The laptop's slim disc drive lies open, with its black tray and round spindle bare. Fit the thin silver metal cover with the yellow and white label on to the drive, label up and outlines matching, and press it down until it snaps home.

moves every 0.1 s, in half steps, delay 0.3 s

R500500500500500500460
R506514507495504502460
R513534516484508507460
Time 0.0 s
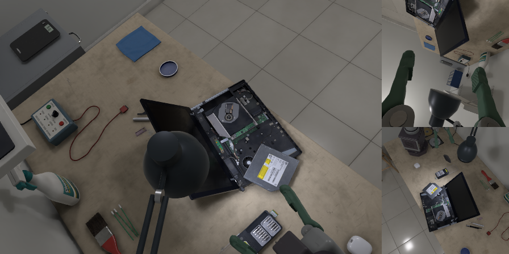C563 R509618265461568562425516435100

R520552525474514516460
R523564533466522525460
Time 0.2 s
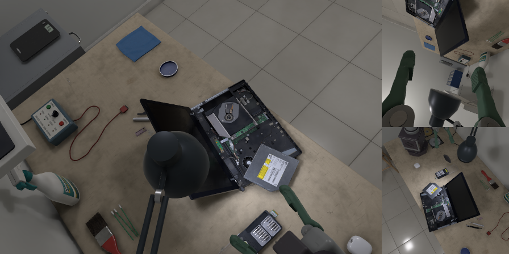C563 R510620266461569561424513436075

R525566534462526530469
R524562531463526533500
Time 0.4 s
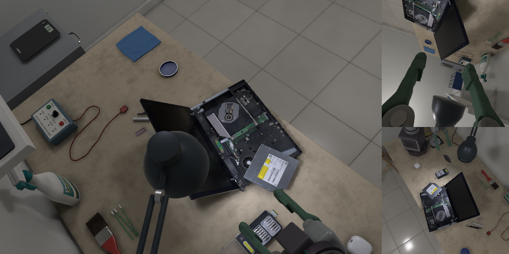C563 R512626269459573555420501440039

R521556528466528536500
R519552527468530537500
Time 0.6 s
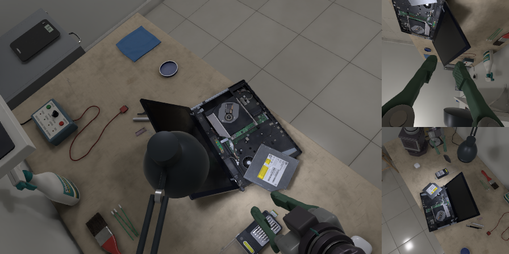C563 R514632272457575550416487447014

R519548527471530536500
R517546526473530536500
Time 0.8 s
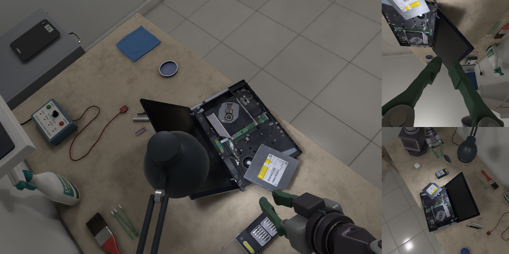C563 R516638275451575545414469459014

R517546528474534537500
R519548529477536536500
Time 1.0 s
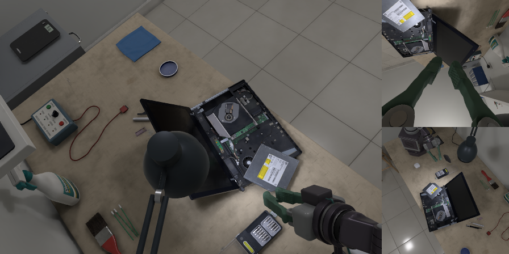C563 R518644278446573542416453473014

R520548530479536537500
R520550530481538536500
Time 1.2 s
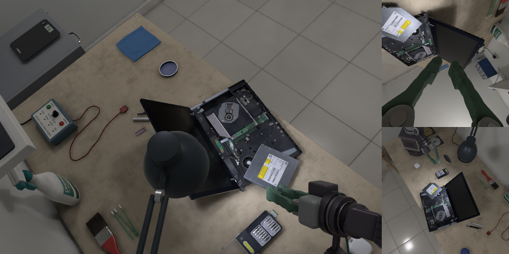C563 R521650282440568542423437493014

R522554532486540535500
R525558536490542535500
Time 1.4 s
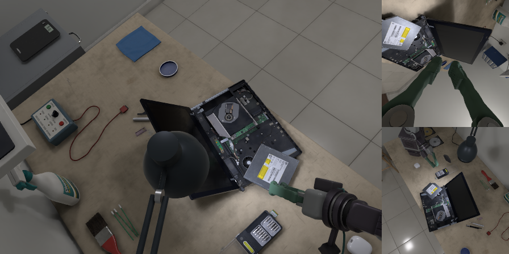C563 R522654284437564544430429504014

R527564539496542533500
R529568540501542530500
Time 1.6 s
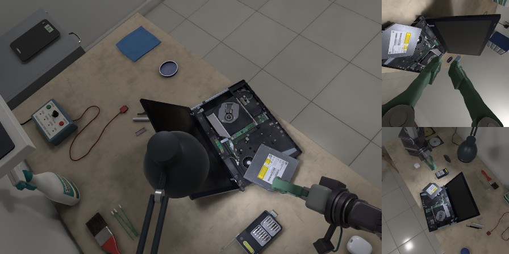C563 R525660288436558550442421519014

R530570538507540526500
R531574530513534520500
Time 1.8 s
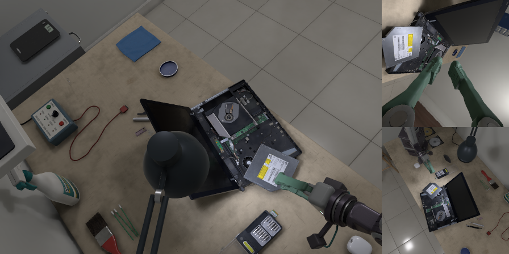C563 R528667292438552559457415529014

R532578522516528515500
R533584504512522509500
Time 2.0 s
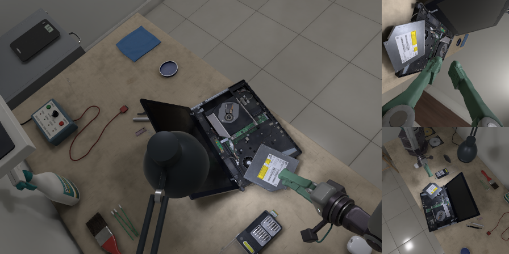C563 R531675296443544569471410533014

R531590482506516502500
R526580472499508497500
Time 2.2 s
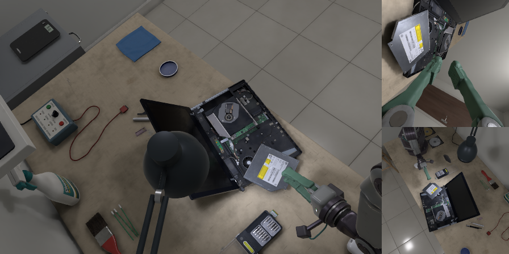C563 R536686299449535579481406530014

R518556477493504495500
R510530487
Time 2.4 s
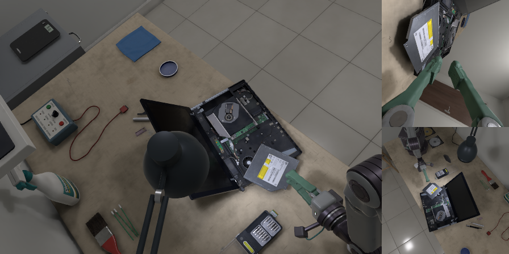C563 R538693297452534581483406529014

R502512494496500499500
hold
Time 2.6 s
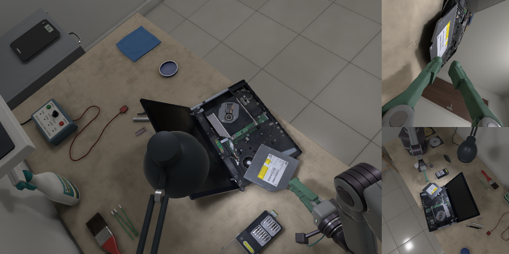C563 R540700294454536581482407531014

hold
R500502500
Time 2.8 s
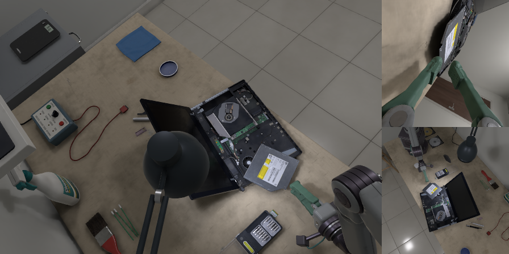C563 R541702294454537581482407533014

R496516505
R491530512500498500500
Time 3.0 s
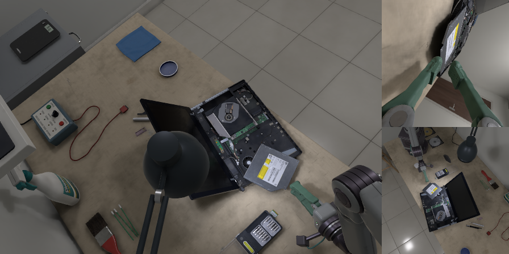C563 R541702294454537581482407533014

R486524520500496500500
R483510527500496500500
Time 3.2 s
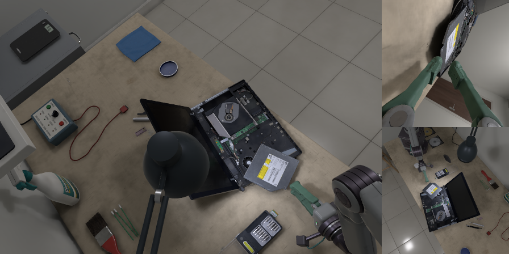C563 R540703294454538581482407533014

R483500527500496500500
R487500523
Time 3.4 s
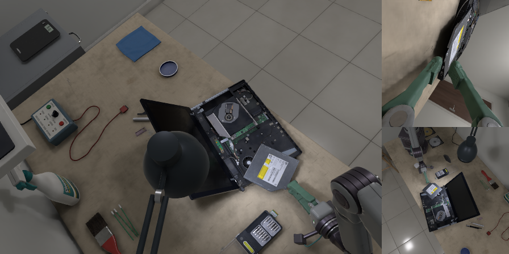C563 R539706296453537580481407532014

R493500512500498500500
hold
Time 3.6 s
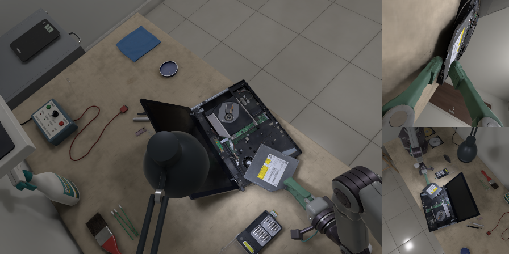C563 R537706299452537579481407532014

hold
R500500500500500500486
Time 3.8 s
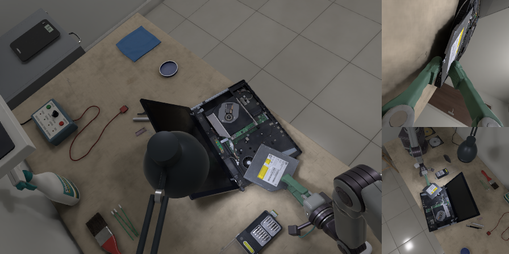C563 R536706301451537579480407532014

hold
hold
hold
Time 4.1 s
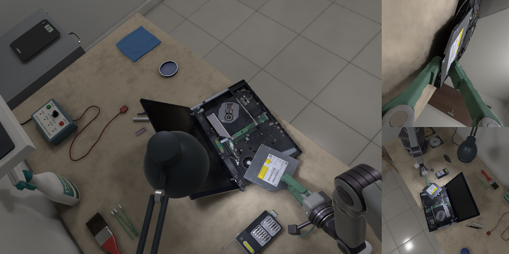C563 R536706301451537579480407532014

hold
R500500500498500499500
